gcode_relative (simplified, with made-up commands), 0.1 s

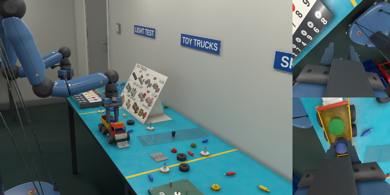R 492 -254 88, 0 0 -100, 100 -2 0, 32. L 361 216 144, 0 0 -100, -78 -62 0, 41. Base. Camera 24 -1604 668, 42 85 -31, 90 -44 1

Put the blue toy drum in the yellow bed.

T1 G91 G1 X0.0 Y0.0 Z0.0 A0.0 B0.0 C0.0 S41.9
